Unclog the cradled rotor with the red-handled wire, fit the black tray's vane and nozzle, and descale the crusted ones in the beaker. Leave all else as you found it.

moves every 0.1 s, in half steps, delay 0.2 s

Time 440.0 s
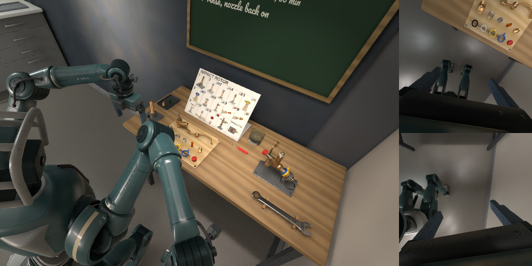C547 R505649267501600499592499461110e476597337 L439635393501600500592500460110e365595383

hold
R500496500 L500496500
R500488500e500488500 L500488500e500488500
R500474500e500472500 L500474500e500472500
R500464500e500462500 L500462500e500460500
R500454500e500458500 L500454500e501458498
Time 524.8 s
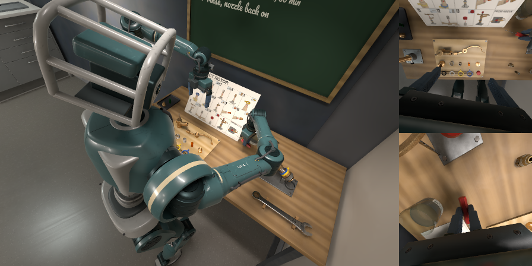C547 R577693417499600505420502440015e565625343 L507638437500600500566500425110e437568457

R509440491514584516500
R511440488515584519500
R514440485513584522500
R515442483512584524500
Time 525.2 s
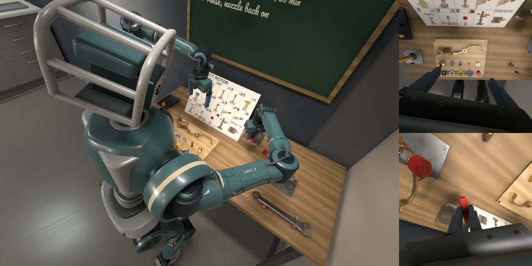C547 R579676415496598519400495505015e572617330 L507638437500600500566500425110e437568457

R516444481512584526500
R517446480510582530500
R521448477511580532500
R522450475510580534500
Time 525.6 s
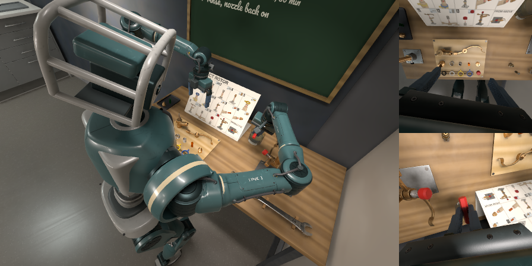C547 R582665411493595530420477555015e574615322 L507638437500600500566500425110e437568457

R523452471508578538500
R524452470509576540500
R527456469508576542500
R528458467507576544500
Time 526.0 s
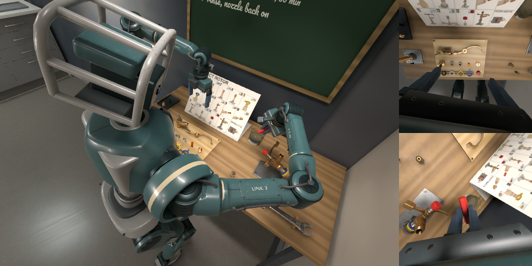C547 R587654406490590542473457586015e576613311 L507638437500600500566500425110e437568457

R529458465506574546500
R530460463507572548500
R530462463505570552500e497492453
R531466462504568554500e496492455
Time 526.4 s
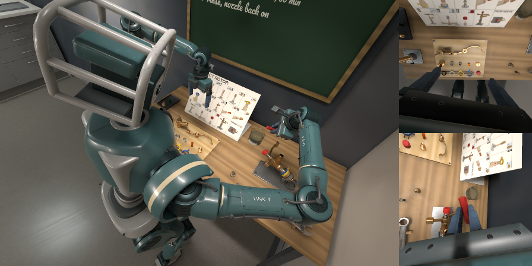C547 R593645398488584553537454581015e576612300 L507638437500600500566500425110e437568457

R535468457503566555500e495496457
R537474454504560554500e493502456
R538490452503550547500e492504458
R536510455502538537500
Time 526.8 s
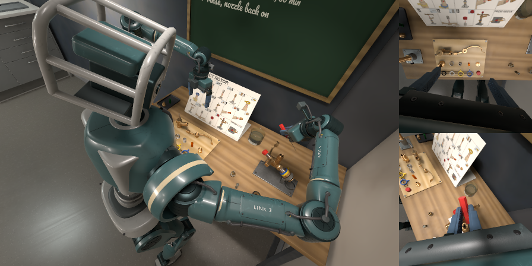C547 R600637389485576563585478547015e575611290 L507638437500600500566500425110e437568457

R524532470502524523500
R512542486501512512500
R504530496
hold
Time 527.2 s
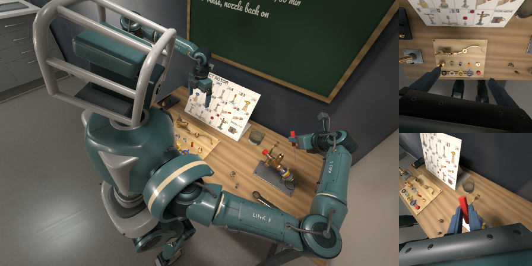C547 R606641381484571568597499524015e573612283 L507638437500600500566500425110e437568457

hold
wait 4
R500500500504500502500
R500500500508500502500
R499500502516500504500
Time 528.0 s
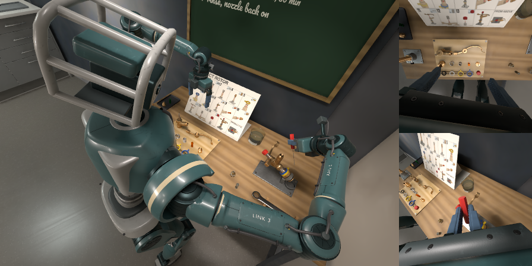C547 R607644381484571568597500523015e573614282 L507638437500600500566500425110e437568457

R497498505528500507500
R499498506534500508500
R500496504536500509500
R500494504536500509500
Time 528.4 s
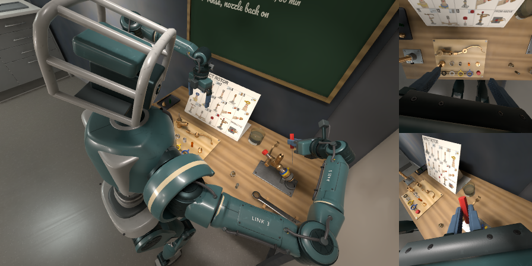C547 R606643382482562577597500523015e572617279 L507638437500600500566500425110e437568457

R500494504536500509500
R500494504536500509500
R501494503538500510500
R499494502536498509500
